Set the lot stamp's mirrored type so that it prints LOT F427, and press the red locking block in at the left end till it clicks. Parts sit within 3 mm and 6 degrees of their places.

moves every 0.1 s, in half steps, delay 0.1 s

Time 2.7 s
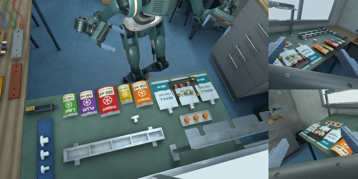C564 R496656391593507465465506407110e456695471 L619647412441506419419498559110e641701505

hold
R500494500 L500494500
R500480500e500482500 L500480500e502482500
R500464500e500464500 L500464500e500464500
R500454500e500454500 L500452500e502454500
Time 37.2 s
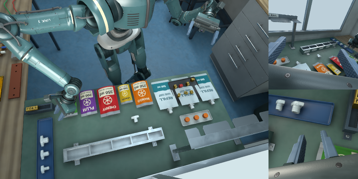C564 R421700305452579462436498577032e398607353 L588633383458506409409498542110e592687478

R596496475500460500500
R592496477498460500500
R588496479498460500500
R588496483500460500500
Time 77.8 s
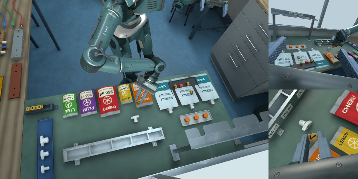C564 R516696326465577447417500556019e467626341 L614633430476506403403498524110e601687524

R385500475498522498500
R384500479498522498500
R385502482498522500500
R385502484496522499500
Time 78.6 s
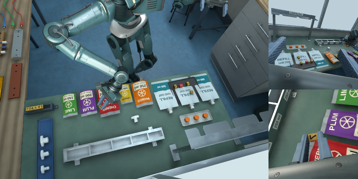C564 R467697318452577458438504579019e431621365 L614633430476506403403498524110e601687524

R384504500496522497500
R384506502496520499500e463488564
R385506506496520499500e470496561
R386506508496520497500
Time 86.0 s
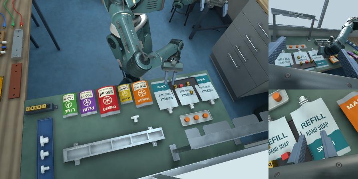C564 R567701357499577436400498499031e517634342 L614633430476506403403498524110e601687524

R586528537500466500500
R564530525502474498500
R540526512502484498500e524504515
R518516503e511500506
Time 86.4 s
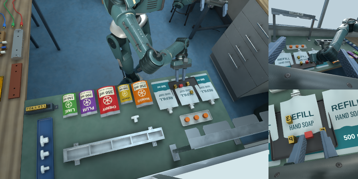C564 R585707365515577438403498475031e529637349 L614633430476506403403498524110e601687524

R506506499
hold
hold
hold
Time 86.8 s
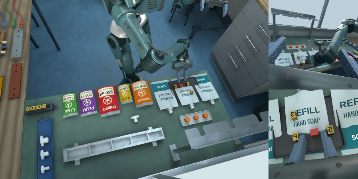C564 R588709365517578439404499472031e531637349 L614633430476506403403498524110e601687524

R500506498
R501510494
R502516488
R503520482
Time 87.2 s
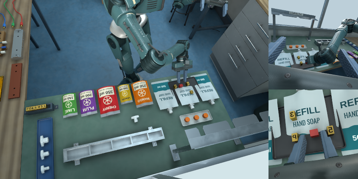C564 R588710364517578439404499472031e530637349 L614633430476506403403498524110e601687524

R503520482
R503518484
R502512490
R501508494
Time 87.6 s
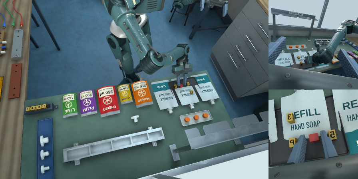C564 R589715361517578439404499472031e530639349 L614633430476506403403498524110e601687524

hold
hold
R500500502500500502469
hold
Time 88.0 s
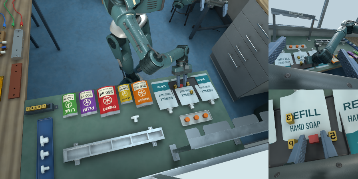C564 R589715360517578439404498472030e529639349 L614633430476506403403498524110e601687524

R500500500
hold
hold
hold
R500492500
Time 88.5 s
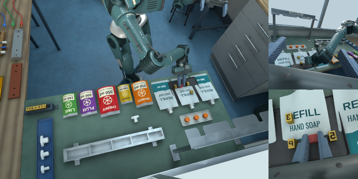C564 R589715360516578439404498472019e530639349 L614633430476506403403498524110e601687524

R498480500
R496460497
R489444492500504500500
R470442478500514500500
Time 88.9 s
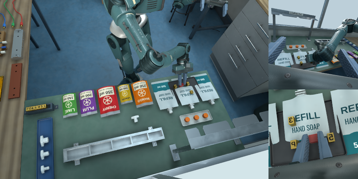C564 R588709360516578439404498472019e529637348 L614633430476506403403498524110e601687524

R448450465498524500500e464470477
R424468450500532500500e446480473
R410482442500536500500e430486470
R400492440500540500500e424492473
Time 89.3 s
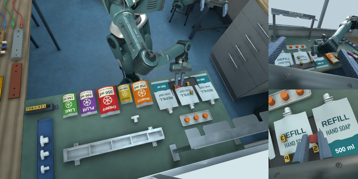C564 R576700352505578437401498490019e521632343 L614633430476506403403498524110e601687524

R397494441500540500500e419490476
R395492445500540500500
R392494446500538502500
R394494449500536502500
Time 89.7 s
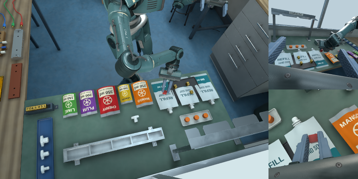C564 R554699340487578438402499519019e504630338 L614633430476506403403498524110e601687524

R393496453500536500500
R390494456498536500500
R388496458498536500500e407484508
R389496462500534500500
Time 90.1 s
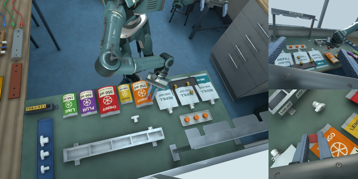C564 R531697331472577443410499543019e484629338 L614633430476506403403498524110e601687524

R389498464500532500500
R386498468498530500500
R385498471498530500500
R387498476498530498500
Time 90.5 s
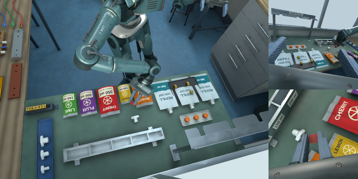C564 R508697324460577451422500563019e464626342 L614633430476506403403498524110e601687524

R388500478498528498500
R388502480498526500500
R385502484498526500500
R384502488496524499500
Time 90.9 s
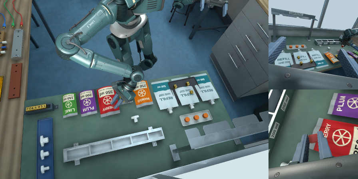C564 R484697320452577459437501577019e445624352 L614633430476506403403498524110e601687524

R386502490496522497500
R385504494496522497500e438492565
R385504496496522497500e446494567
R386504500496520499500e452494566
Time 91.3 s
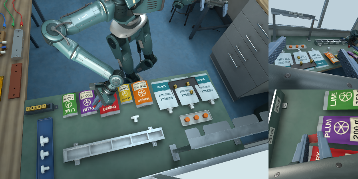C564 R460698318447577466451504587019e431621365 L614633430476506403403498524110e601687524

R385506502496518499500
R385506506494518499500
R386506508494516499500
R388506511494514497500e474490560
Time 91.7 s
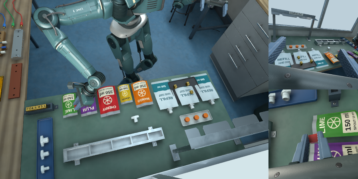C564 R436699319443577471463508593019e422619379 L614633430476506403403498524110e601687524

R387508513494514497500e476492561
R387508517492514498500e481494555
R393510518492512498500e484496552
R409512517494510499500e488500540 Le502502500
